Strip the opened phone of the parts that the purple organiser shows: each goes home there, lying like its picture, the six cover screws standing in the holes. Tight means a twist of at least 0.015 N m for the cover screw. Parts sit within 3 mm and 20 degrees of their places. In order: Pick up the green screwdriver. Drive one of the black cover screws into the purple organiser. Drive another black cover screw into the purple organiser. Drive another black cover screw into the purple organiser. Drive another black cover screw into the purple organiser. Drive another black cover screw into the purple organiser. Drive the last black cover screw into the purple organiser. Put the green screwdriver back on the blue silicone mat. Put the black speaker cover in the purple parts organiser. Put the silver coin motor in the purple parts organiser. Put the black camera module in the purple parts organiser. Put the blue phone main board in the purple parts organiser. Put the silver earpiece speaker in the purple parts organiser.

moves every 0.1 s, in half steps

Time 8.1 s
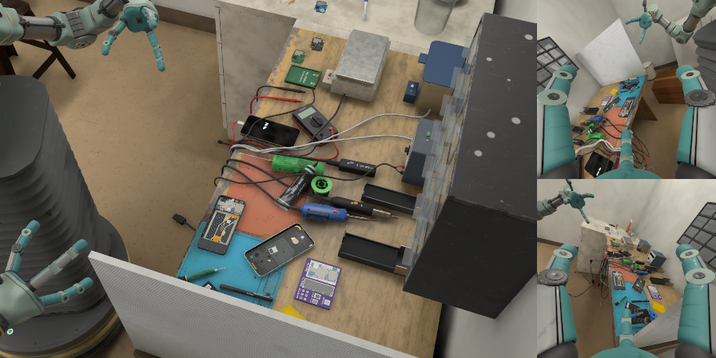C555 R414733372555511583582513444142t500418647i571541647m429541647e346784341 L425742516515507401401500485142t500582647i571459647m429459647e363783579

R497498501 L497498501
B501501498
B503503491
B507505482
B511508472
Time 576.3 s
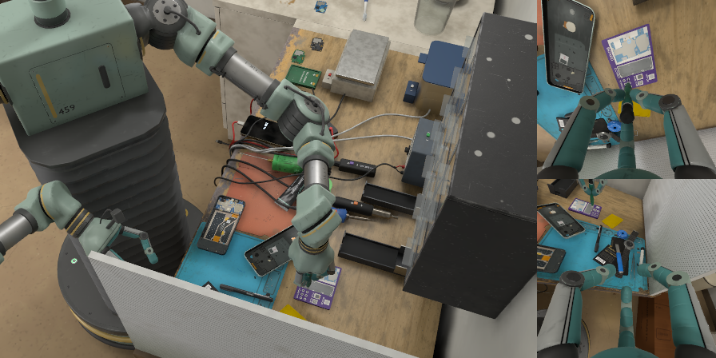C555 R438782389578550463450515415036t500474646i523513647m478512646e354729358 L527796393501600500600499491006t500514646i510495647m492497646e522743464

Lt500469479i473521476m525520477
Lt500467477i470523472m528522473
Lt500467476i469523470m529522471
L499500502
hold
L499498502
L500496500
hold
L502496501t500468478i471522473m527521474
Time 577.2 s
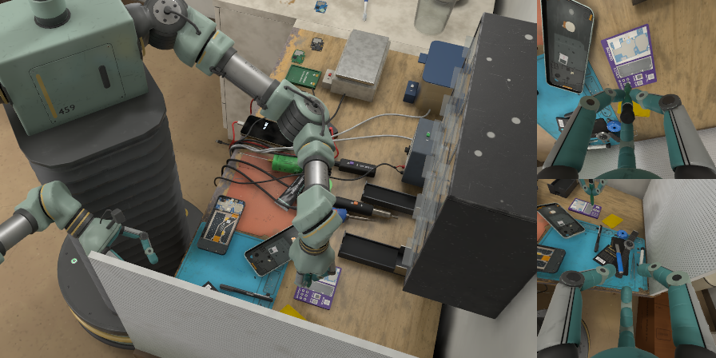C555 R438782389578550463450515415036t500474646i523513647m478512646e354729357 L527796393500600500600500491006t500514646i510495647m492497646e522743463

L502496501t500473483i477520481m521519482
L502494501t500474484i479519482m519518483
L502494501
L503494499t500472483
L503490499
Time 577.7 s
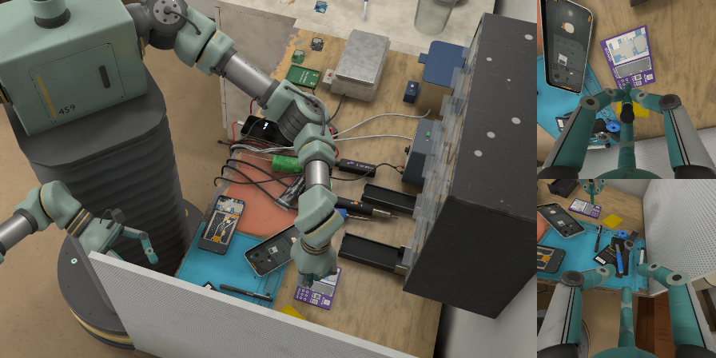C555 R438782389578550463450515415036t500474646i523513647m478512646e354729357 L528795393500600500600500491007t500514646i510495647m492497646e522742463

L503486499
L502480501t500471481
L499478502
L499482502
hold
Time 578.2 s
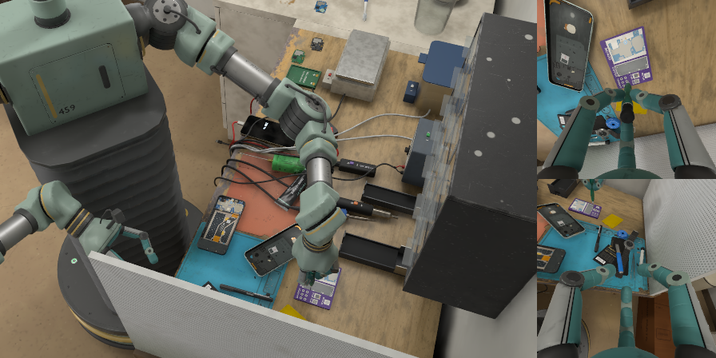C555 R438782389578550463450515415036t500474646i523513647m478512646e354729358 L529792393500600500600499491007t500514646i510495647m492497646e523740463

hold
hold
R517496521497496498500 L495470504
R535496542492490495500 L485446509502498504500
R550496559488484492500 L454436530506488513500
R553496561488484492500 L420448553510478525500
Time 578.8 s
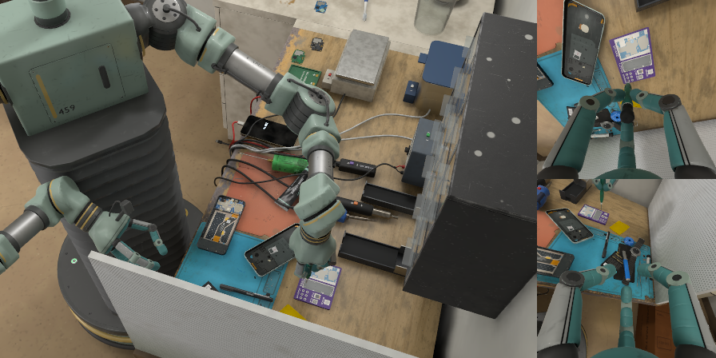C555 R444782395582547465455512411036t500474646i523513647m478512646e360733359 L525785395497600502600503494007t500514646i510495647m492497646e525736464

R553496561488484492500 L393464573512472534500
R553494561488484492500 L381472580514470538500t500469479i475521478m523519479
R552496563487482494500 L378476581514470538500t500467477i472522474m526521476
R553496561487482494500e572508521 L379476576513472535500t500465475i469523470m529522472
R552496560489482495500e575504527 L384480561510480525500t500467476
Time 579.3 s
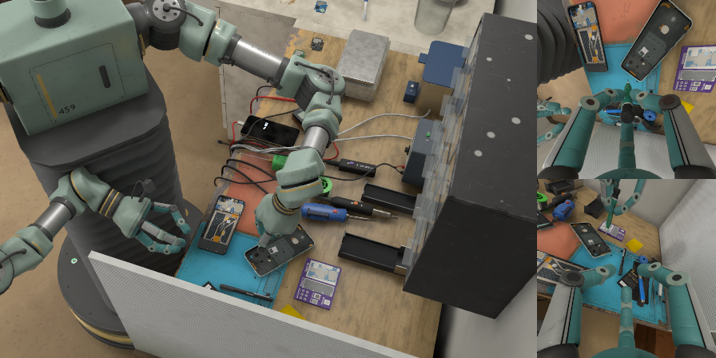C555 R457781408587540472467506406036t500474646i523513647m478512646e375738363 L500779412471596507595527516006t500514646i510495647m492497646e530732475

R552496560490484493500e572502525 L393484543506488516500
R552496560490484493500 L425490523
R550496556490484493500 L460494510
R533496541492488495500 Lt500469479i472522474m526521476
R516496523 Lt500474484i478519482m520518483
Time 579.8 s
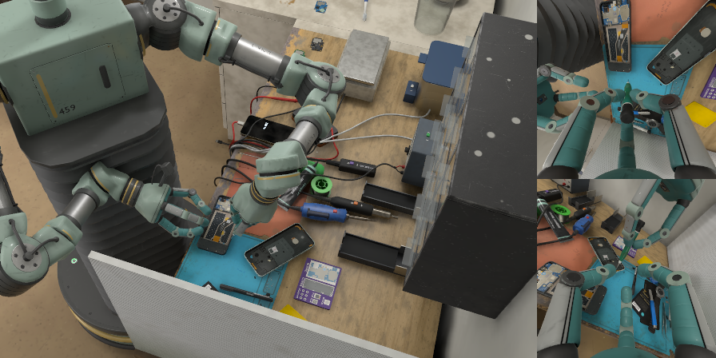C555 R467781419591534479478500403036t500474646i523513647m478512646e389739369 L489778416467594508593531520006t500514646i510495647m492497646e531732477

Li479519482m519518483
hold
Lt500472482
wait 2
R519504496
R540512490
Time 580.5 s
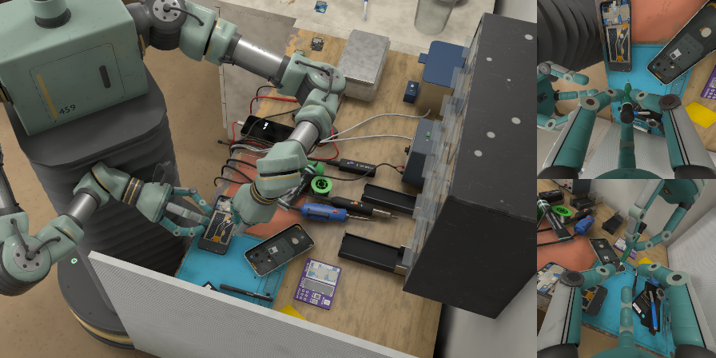C555 R468781419592534479478500402036t500474646i523513647m478512646e390739370 L489778416467594508593531520007t500514646i510495647m492497646e531732477

R556518487
R561522487
R561520487
R555518488
R539512492
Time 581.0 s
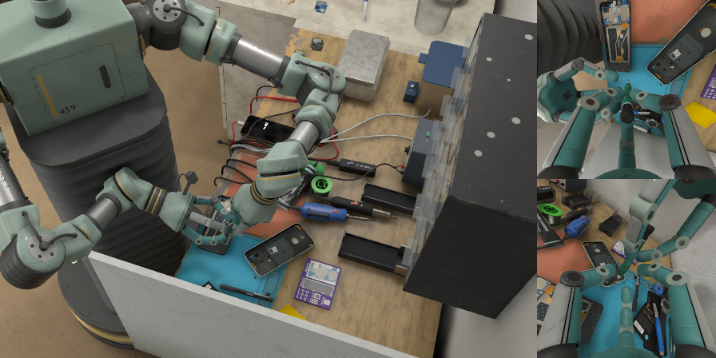C555 R481786416592534479478500402035t500474646i523513647m478512646e397736372 L489778416467594508593531520007t500514646i510495647m492497646e531732477

hold
hold
hold
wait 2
Rt500505500i496497500m503498500
hold
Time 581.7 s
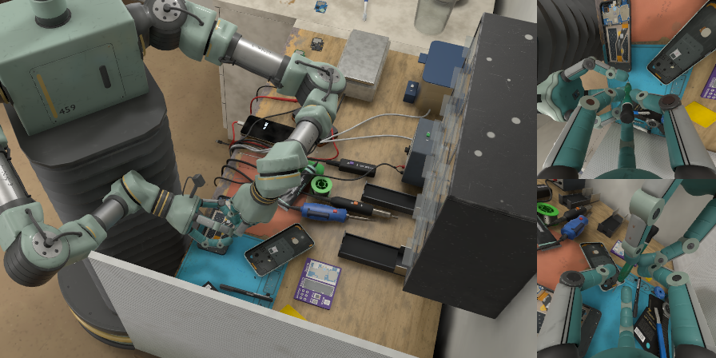C555 R483787416592534479478500402034t500475646i522513647m479512646e399736373 L489778416467594508593531520007t500514646i510495647m492497646e531732477

Ri496497500m503498500
Rt500505500i495497500m504498500
Rt500505500i496497500
Ri495497500m504498500
Rt500505500i495497499m504498500
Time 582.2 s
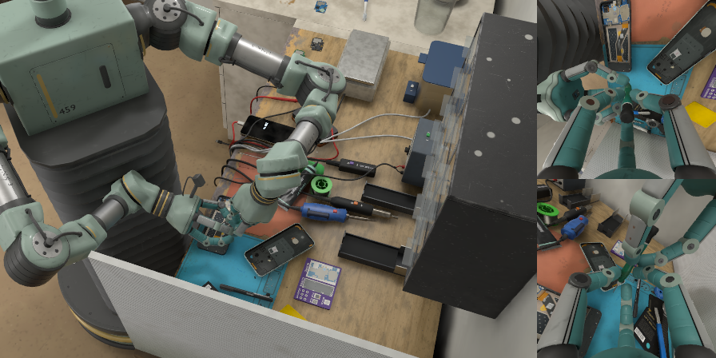C555 R483787416592534479478500402020t500482647i515509647m484509646e399736373 L489778416467594508593531520007t500514646i510495647m492497646e531732477

Rt500499500i495497500m504498500
Rt500499500i495497500m504498500
Ri500499500m504498500
Rm504498500
Rm504498500
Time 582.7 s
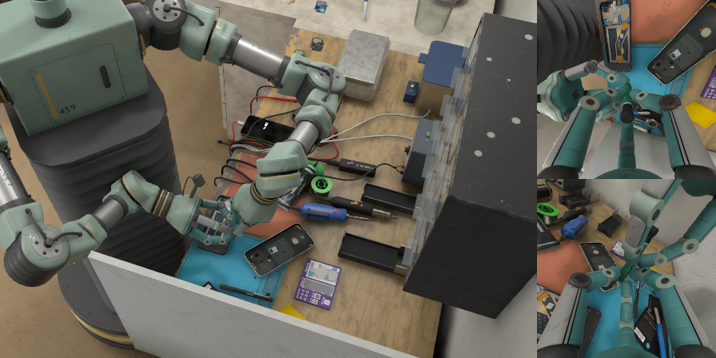C555 R483787416592534479478500402014t500482647i512507647m489507646e399736373 L489778416467594508593531520007t500514646i510495647m492497646e531732477

Rm504497500
Ri501500500m504497500
Rm502498500
Rt500507497i493496496m506496496
Rt500511495i488493493m510494492 Lt500473483
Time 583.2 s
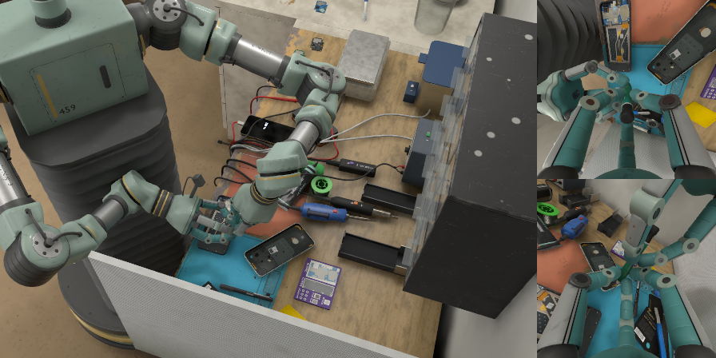C555 R483787416592534479478500402009t500483646i510506645m493505646e399736373 L489778416467594508593531520007t500514646i510495647m492497646e531732477

Rt500508496i490494495m508495494
Rt500509496m507494495
Rt500510496i491493495m510493494
Rt500511495i490493493m511492492
Ri489492493
Rt500511495m512492492
Rt500512495
Rt500512494i488491492m513491491 Lt500485492i488510492m511509492
Lt500499500i499500500m501500500
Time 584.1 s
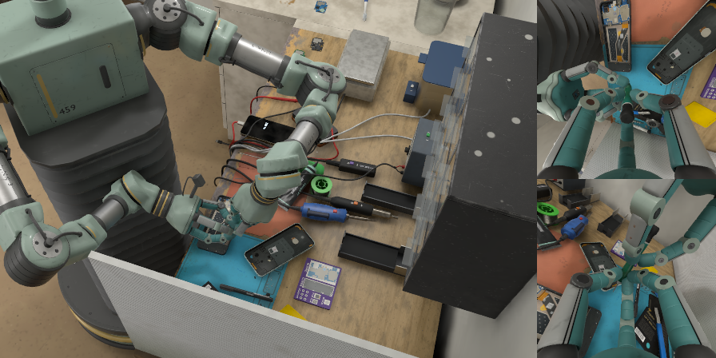C555 R483787416592534479478500402005t500485646i507506645m495505645e399736373 L489778416467594508593531520007t500514646i510495647m492497646e531732477

Rt500512494 Lt500502500i501499500m499499500
Rt500513494i487491491m514490490 Lt500503500i502499500m498499500
Ri487490491 Lt500503499i503499499m497499499
Rm514490489 Lt500507500i509495500m491495500
Rt500513493i486490490m515490489 Lt500508500i509495500m490493500
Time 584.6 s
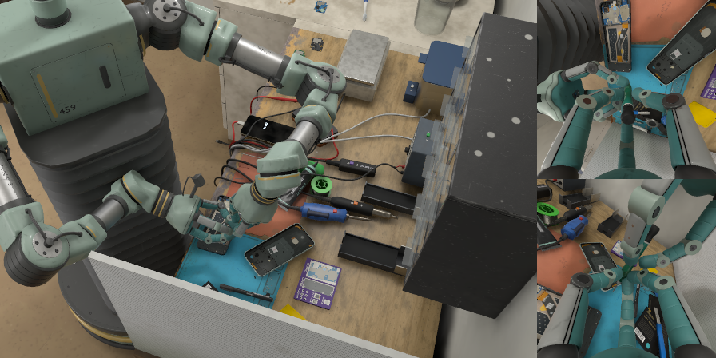C555 R483787416592534479478500402004t500485646i507506645m495505645e399736373 L489778416467594508593531520016t500519646i513493647m488494646e531732477

Rm515489489 Lt500505500i507496500m492494500
Rt500514493i486489489m515489488 Lt500501500
Ri485489489m516489488 Lm499499500
Lt500499500
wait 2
L506476499
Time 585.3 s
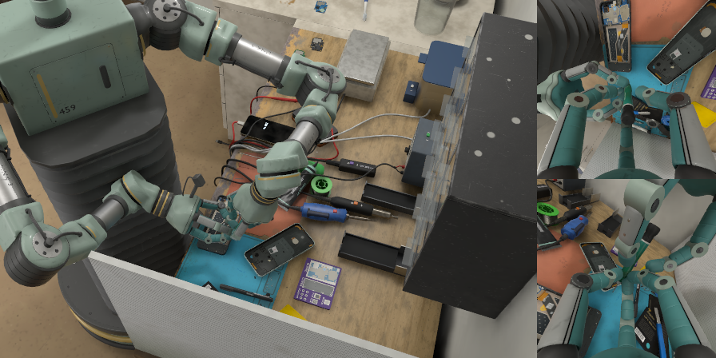C555 R483787416592534479478500402004t500485646i506506645m495505645e399736373 L489778416467594508593531520030t500523646i520489647m480489646e531732477

L511454498
L521434497
L523430501
L533430515
L541430532
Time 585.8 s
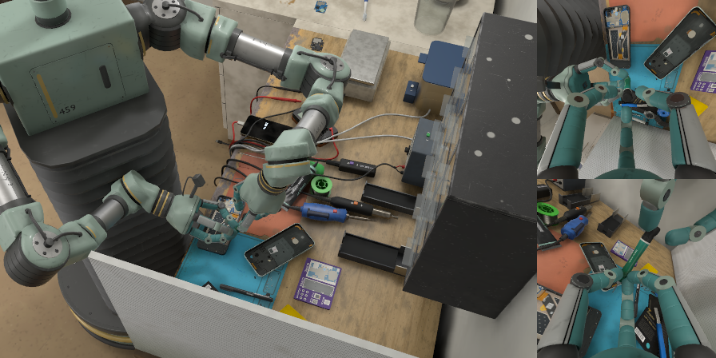C555 R483787416592534479478500402004t500485646i506506645m495505645e399736373 L493767416467594508593531520030t500523646i520489647m480489646e533724477

L553434551e517462551
L555442562
L541460551
hold
hold
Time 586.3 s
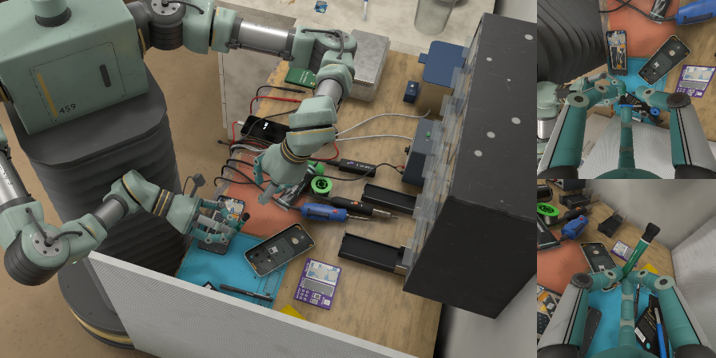C555 R483787416592534479478500402004t500485646i506506645m495505645e399736373 L503757426467594507593531520030t500523646i520489647m480489646e536717488

hold
hold
hold
hold
hold
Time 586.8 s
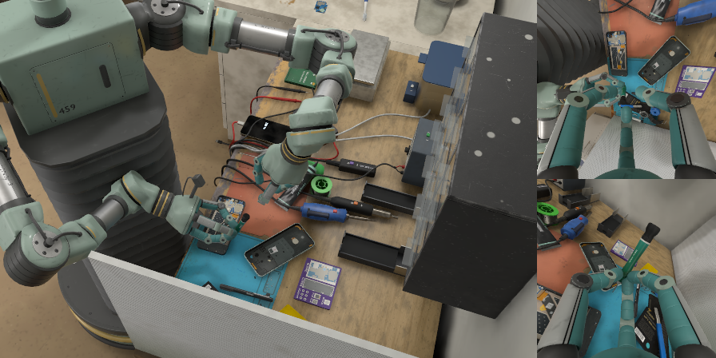C555 R483787416592534479478500402004t500485646i506506645m495505645e399736373 L503757425467594508593531520030t500523646i520489647m480489646e536717488

hold
hold
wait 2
Lt500502501i502499501m498499501
Lt500515505i513492504m487492505
Lt500533506i531482505m469482506
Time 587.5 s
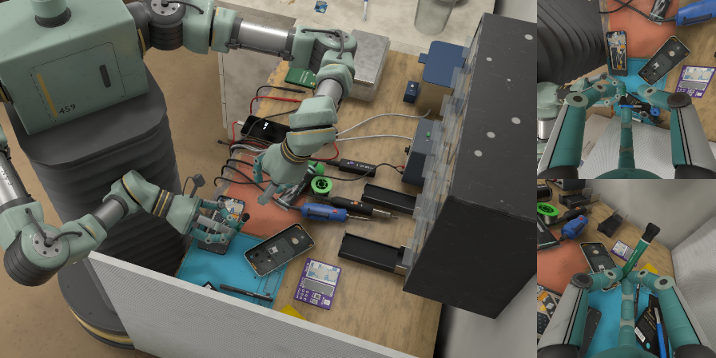C555 R483787416592534479478500402004t500485646i506506645m495505645e399736373 L503757425467594508593531520045t500531650i526485649m474485649e536717488

Lt500550501i543475501m456475501
Lt500544496i539477496m460477496
Lt500529494i525485494
Ri486489489
Rm515489488
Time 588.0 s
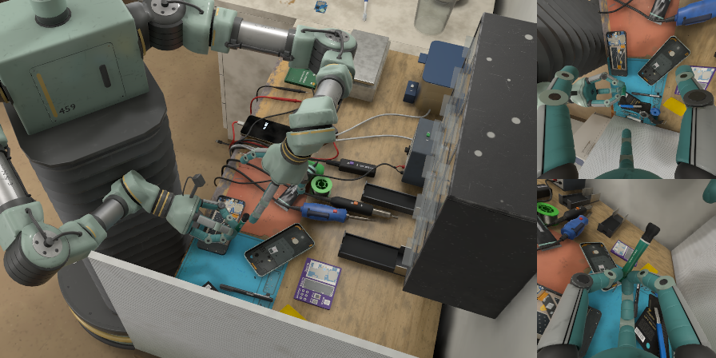C555 R483787416592534479478500402004t500485646i507506645m495505645e399736373 L503757425467594508593531520142t500582647i569460647m430460648e536717488

hold
Re512486500 Lt500499500
Re530462505 Lt500499500
Re549440513
Rm516489488e560428522
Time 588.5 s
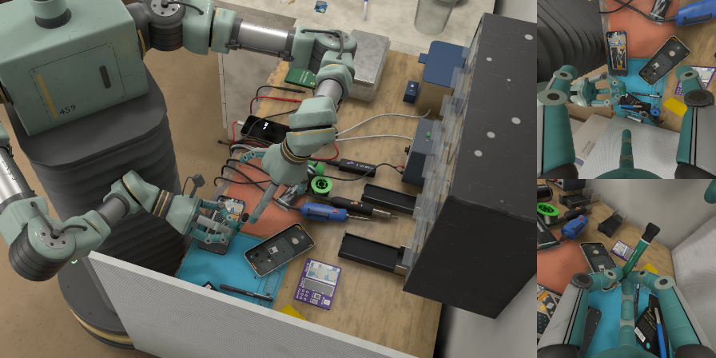C555 R483787416592534479478500402004t500485646i507506645m495505645e402731374 L503757425467594508593531520142t500582647i571459647m429459647e536717488

Ri485489489e564424530
R496500499504508501500e556442531 L496498502498502499500t500495500i495503500m505503500
R492504497518528502500 L488504507498510496500t500488500i490506500m510506500
R489508495534548503500 L482510512494518494500i490506500
R484512495546562503500 L476516515493522493500t500491499i491506499m508505499
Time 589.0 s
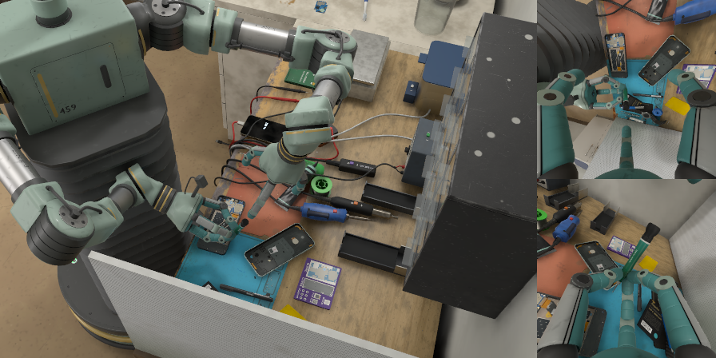C555 R483788415588537471466508406004t500485646i506506645m495505645e411725379 L502758426468595508594530516127t500571647i562464647m438464647e536718488

R484514492548566503500 L476516515491524492500t500494499i491506499m509505499
R485514493548568503500e480594523 L476516515493524493500t500495500i490506500m509505500
R487512491548568503500 L477516516493524493500t500494500i489506500m510506500
R487512491548568503500 L476516518493522493500t500493500i489506500m510506500
R485512493548568503500 L476516518493522493500t500492500i489506500m510506500
